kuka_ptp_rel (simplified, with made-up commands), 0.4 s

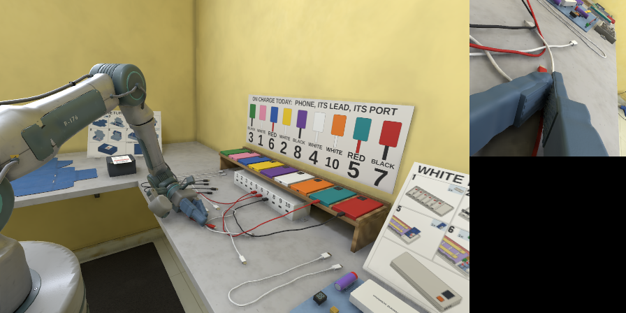R joints -66 62 96 -58 84 -34, 405 322 18, 59 -75 -30, -71 -66 24, 0. Torso joints 143. Base. Camera 357 -332 426, 20 94 -28, 98 -20 4

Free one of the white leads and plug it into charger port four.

PTP_REL {A1 0.02, A2 -1.76, A3 0.20, A4 0.11, A5 0.81, A6 -1.33}
